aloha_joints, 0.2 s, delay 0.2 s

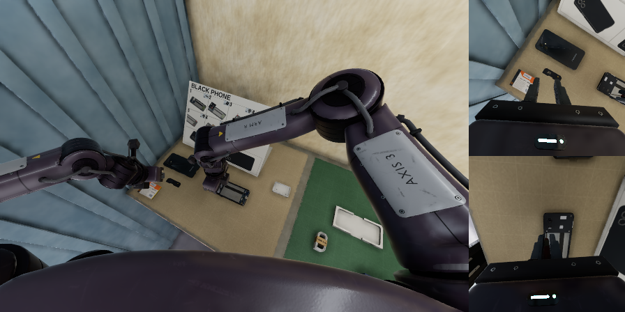R joints 98 -11 -123 83 -57 11 -69, 404 97 909, 0 0 -100, 96 -26 0, 10. L joints 70 89 -91 133 -53 -33 -52, 404 322 971, 45 4 -89, 9 -100 0, 30. Torso joints 812. Base. Head 5 54. Camera 128 10 1513, 58 5 -81, 9 -100 0
[1.229, 1.558, -1.592, 2.323, -0.927, -0.574, -0.908, 0.27, 1.706, -0.198, -2.138, 1.454, -0.993, 0.189, -1.203, 0.10, 0.812, 0.000, 0.000, 0.000, 0.089, 0.942]

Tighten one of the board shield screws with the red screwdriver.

[1.228, 1.557, -1.594, 2.322, -0.924, -0.575, -0.910, 0.27, 1.710, -0.197, -2.144, 1.454, -0.984, 0.196, -2.083, 0.00, 0.813, 0.000, 0.000, 0.000, 0.091, 0.943]
